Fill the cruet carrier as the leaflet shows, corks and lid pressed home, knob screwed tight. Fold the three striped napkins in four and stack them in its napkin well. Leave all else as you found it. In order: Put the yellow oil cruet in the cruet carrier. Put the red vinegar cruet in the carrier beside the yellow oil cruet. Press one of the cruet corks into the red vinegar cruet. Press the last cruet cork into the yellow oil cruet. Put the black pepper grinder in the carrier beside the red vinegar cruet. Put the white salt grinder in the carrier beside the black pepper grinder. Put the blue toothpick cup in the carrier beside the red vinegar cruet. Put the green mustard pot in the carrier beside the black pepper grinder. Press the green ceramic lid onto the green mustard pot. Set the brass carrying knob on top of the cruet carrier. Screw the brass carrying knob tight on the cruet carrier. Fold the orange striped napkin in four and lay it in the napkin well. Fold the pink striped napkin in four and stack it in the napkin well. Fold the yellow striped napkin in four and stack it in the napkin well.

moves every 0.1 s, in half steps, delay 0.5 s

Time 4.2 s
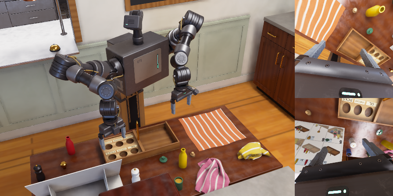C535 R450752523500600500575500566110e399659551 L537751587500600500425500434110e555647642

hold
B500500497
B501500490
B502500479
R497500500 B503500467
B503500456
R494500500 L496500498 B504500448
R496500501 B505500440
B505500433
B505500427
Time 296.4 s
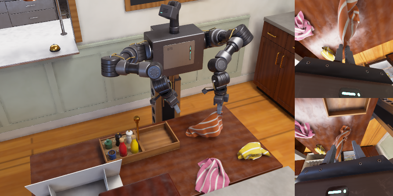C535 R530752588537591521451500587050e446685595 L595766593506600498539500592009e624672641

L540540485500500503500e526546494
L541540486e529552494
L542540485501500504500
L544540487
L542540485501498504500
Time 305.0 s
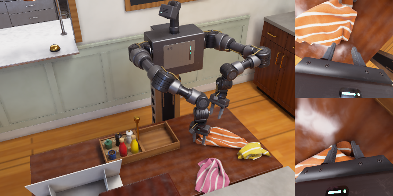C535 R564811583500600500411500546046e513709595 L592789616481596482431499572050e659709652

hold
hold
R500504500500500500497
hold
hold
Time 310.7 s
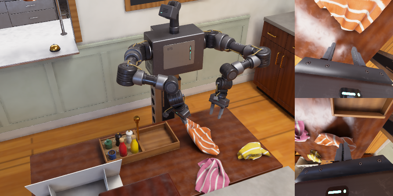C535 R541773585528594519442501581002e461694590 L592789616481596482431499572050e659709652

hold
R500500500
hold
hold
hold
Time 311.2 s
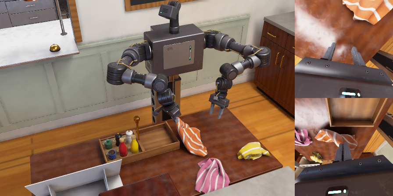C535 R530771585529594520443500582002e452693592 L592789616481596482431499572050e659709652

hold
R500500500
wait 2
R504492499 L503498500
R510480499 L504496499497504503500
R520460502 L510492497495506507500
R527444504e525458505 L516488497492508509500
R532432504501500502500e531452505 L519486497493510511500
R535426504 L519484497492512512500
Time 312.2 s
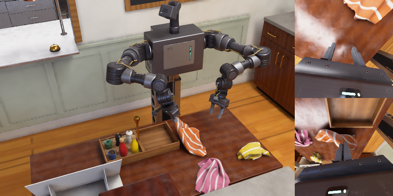C535 R530770584529594520443500582002e452693592 L592789616481596482431499572050e659709652

R534426503 L517486496492512512500
R534426503 L518484493492512512500
R534426503 L516484494492512512500
R537426503500502500500 L517484496492512512500
R539428503 L519486497492510512500
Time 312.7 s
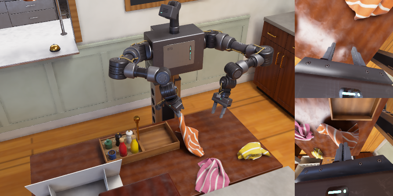C535 R536757585528594520443500582002e458684592 L595786615472594479436498577050e666710658

R544432502e545444522 L520484496492510512500
R545434501e550436528 L519484494492512512500
R545434501 L517484496492512512500
R545432501 L517484496492512512500
R545434501 L517484496492510512500
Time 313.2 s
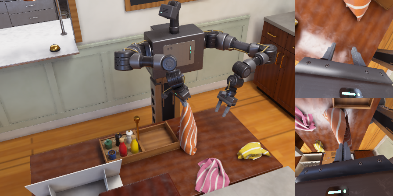C535 R544740585528594520444500583002e466674595 L599782613461589476444498583050e674712667

R545436501e555450534 L517484496491510511500
R543442501e554450538 L517486496492510509500
R533454501 L513488497494508508500
R521468500 L509492498497506505500
R510484499
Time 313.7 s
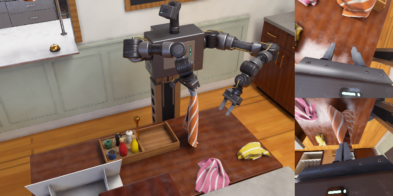C535 R555724585528594520444500583002e479661601 L604778612450583475453498588050e679713675

hold
hold
hold
hold
hold
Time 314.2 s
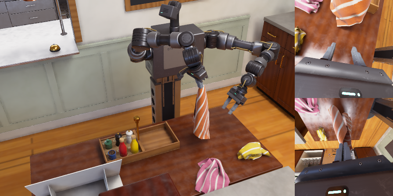C535 R563714585528594520444500583002e488654607 L607776611444579475458499591050e682714679

hold
hold
hold
hold
hold
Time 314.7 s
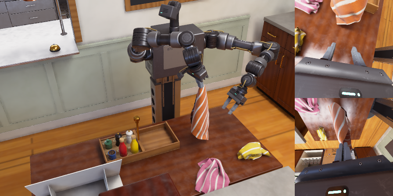C535 R563714585528594520444500583002e488654607 L606776611444579475458499591050e681714679

hold
hold
hold
hold
hold
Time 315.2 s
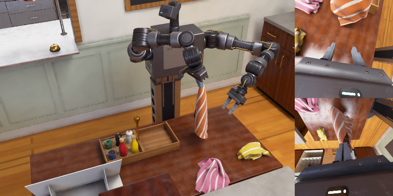C535 R563714585528594520444500583002e488654607 L606776611444579475458499591050e682714679

hold
hold
hold
hold
hold
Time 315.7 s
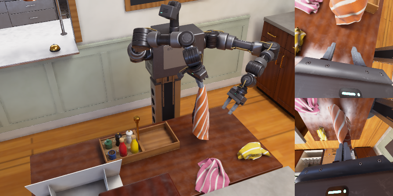C535 R563714585528594520444500583002e488654607 L606776611444579475458499591050e681714679

hold
hold
hold
hold
hold
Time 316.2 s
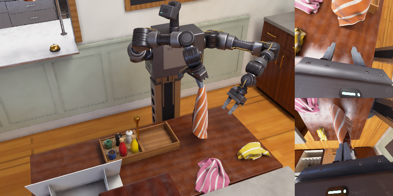C535 R563714585528594520444500583002e488654607 L606776611444579475458499591050e681714679

hold
hold
hold
hold
hold
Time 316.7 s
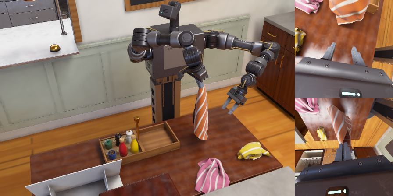C535 R563714585528594520444500583002e488654607 L606776611444579475458499591050e681714679

hold
hold
hold
hold
hold
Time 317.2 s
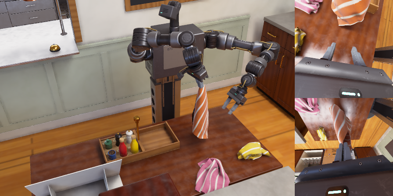C535 R563714585528594520444500583002e488654607 L606776611444579475458499591050e682714679

hold
hold
hold
hold
hold
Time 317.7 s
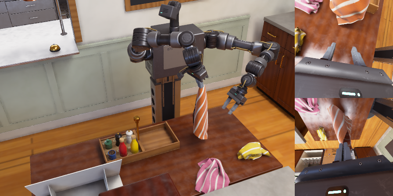C535 R563714585528594520444500583002e488654607 L606776611444579475458499591050e681714679

hold
hold
hold
hold
hold
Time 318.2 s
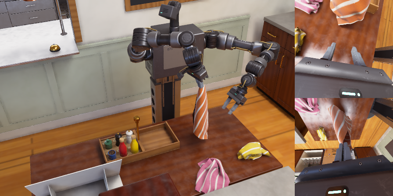C535 R563714585528594520444500583002e488654607 L606776611444579475458499591050e681714679

hold
R500500500498496501500 L500500500498500501500
R498498501496490501500
R498496501493482501500 L500498497498500504500
R500496503490476501500 L502498496498500507500
R500496503490470501500 L500498494496500508500
R500496503490468501500 L500498494495500510500
R500494503488466502500 L500496494495500510500
R498494504488466502500 L502496493496500508500
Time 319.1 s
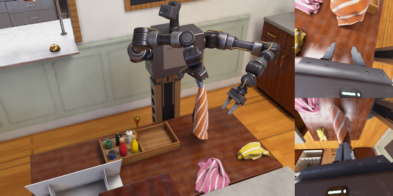C535 R562714585527594519440501580002e489652608 L606776611443578474458500591050e682714679

R498494504487468500500 L499496493496500508500
R500494503489468499500 L499498493496500508500
R498496501488468502500 L499498493496500508500
R498496501488466502500 L500498494496500508500
R500494503487466500500 L500498494496500508500
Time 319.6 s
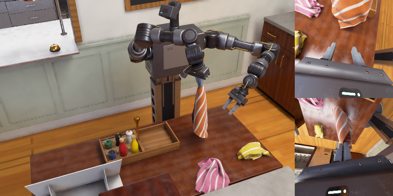C535 R562713586521596517422506562002e494648613 L607775610438573472458499591050e683717682

R500494503487466500500 L502496493495500510500
R500494503488468502500 L501496492494500508500
R498496501490468501500 L499496493495500507500
R500496503490468501500 L500498494496500508500
R498494501489466499500 L500498494496500508500
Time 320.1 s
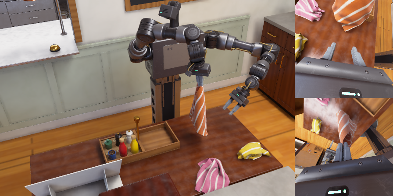C535 R562712586516598513408510538002e496645617 L607775608433568470459499591050e683719684

R498494501488468502500 L500498494496500508500
R500494503488468502500 L500496494496500508500
R501494502488468502500 L500496494496500508500
R501496502487466500500 L501496492496500508500
R501494502487466500500 L499496493496500508500
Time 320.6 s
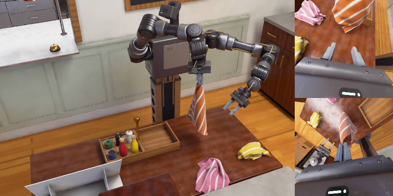C535 R562710587513599508401512511002e498641621 L607774606429562468459499591050e684722685

R500494503489468499500 L499498493495500510500
R500494503490468501500 L500498494495500510500
R500494500488468502500 L502498493496500508500
R501494502488466502500e501482523 L502496493496500508500
R501494502488466502500 L500498494496500508500
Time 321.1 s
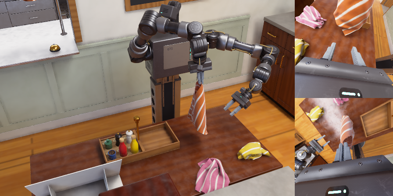C535 R562709587510599501402510482002e499638625 L607774605425557467459499591050e684724686

R501494502489466499500 L500496494496498508500
R500494503489468499500e491496502 L500496494495498507500
R500494500489468499500 L500496494495500507500
R501494502490470501500 L499498493496500508500
R501496502493478501500 L500498494498500507500
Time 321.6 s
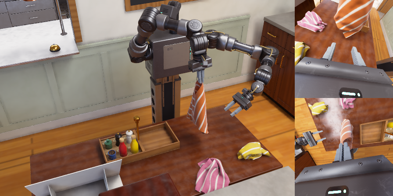C535 R563708587510599495411506456002e499635630 L607773603421550465459499591050e684727687

R501496502494486502500e497498500 L500498497498500504500
R500498500496492501500 L500498500
hold
hold
R498500501
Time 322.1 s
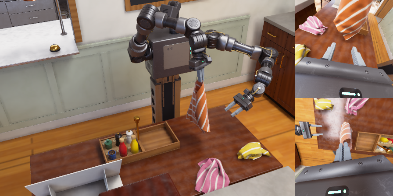C535 R563707588512599489425501434002e497633631 L607772602418544463459499591050e684729688

L500500500
hold
hold
hold
hold
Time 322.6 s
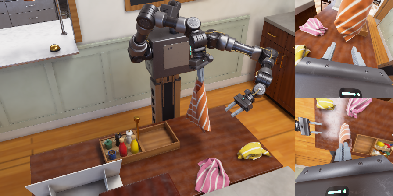C535 R563706588512598487429499430002e496633630 L607772601417542463459499591050e684729688

hold
hold
R500500500500496500500
R498498501500490500500
R498498501502480499500
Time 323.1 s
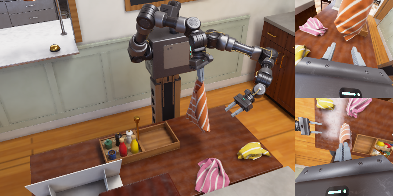C535 R563706588512598487428499430002e496633630 L607772601417542463459499591050e684729688

R497496503502474499500
R497498503502468499500
R497496503499466498500e485506489
R497496503499466498500
R497496503500466500500
R495496504500466500500
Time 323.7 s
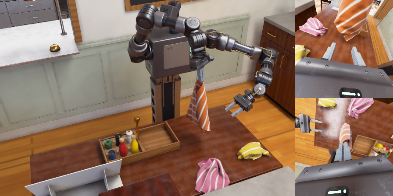C535 R563706588513598489437500423002e495633630 L607772601417542463459499591050e684729688

R497496505500464500500
R497496505502464499500
R497496503502464499500
R497496503500466497500e490506488
R497498503499466498500
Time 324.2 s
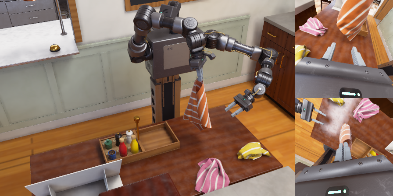C535 R562705589517598493461500408002e492634629 L607772601417542463459499591050e684729688

R495498504499466498500
R495496504500466500500
R497496505500466500500
R497496505500464500500
R495496504502464499500e498502494
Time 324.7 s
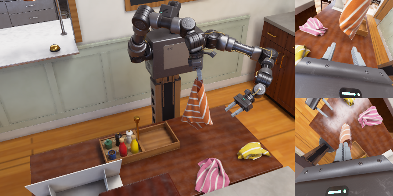C535 R562705590519598498489500401002e490634628 L607772601417542463459499591050e684729688

R495496504502466499500
R496496501502466499500
R494498502499466498500
R495496504499464498500
R497496505500466500500
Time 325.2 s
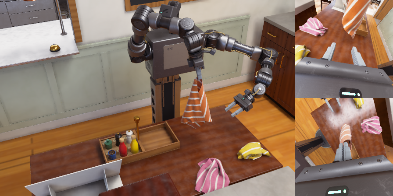C535 R561704591519598504518500402002e490634628 L607772601417542463459499591050e684729688

R495496504500466500500
R495498504500468500500e505504496
R497498503500476500500
R498498501500484500500
R498498501500492500500
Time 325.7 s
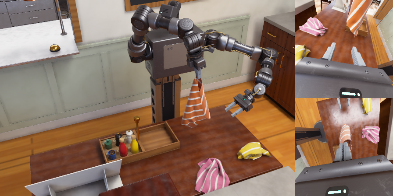C535 R560703591518598509545500411002e490633628 L607772601417542463459499591050e684729688

hold
R498500501
hold
hold
hold
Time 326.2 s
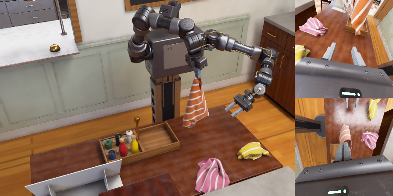C535 R559703592516598512560500420002e491634628 L607772601417542463459499591050e684729688

hold
hold
hold
hold
hold
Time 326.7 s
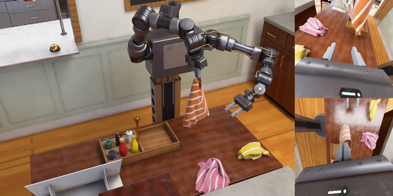C535 R559703592517598512561500420002e491634628 L607772601417542463459499591050e684729688

hold
hold
hold
hold
hold
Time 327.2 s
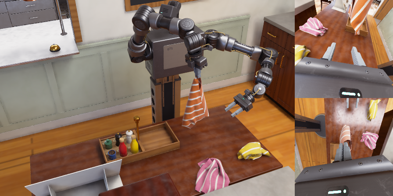C535 R559703592517598512560500420002e491634628 L607772601417542463459499591050e684729688

hold
hold
hold
hold
hold
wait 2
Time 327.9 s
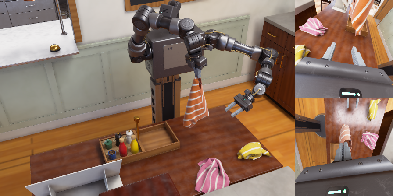C535 R559703592517598512560500420002e491634628 L607772601417542463459499591050e684729688

hold
L496500498498500504482
L490500498496500508500
L482502494493502514500
L475502489491502518500
L471504488490502522500e488534492
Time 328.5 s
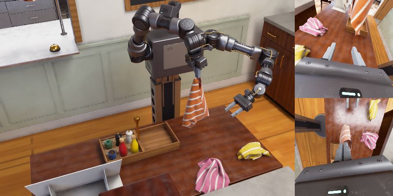C535 R559703592517598512560500420002e491634628 L607772601417542463459499591050e684729688

L468502487489502525500
L468502490489502525500
L470502489489502525500
L470502489489502525500
L470502489489502525500
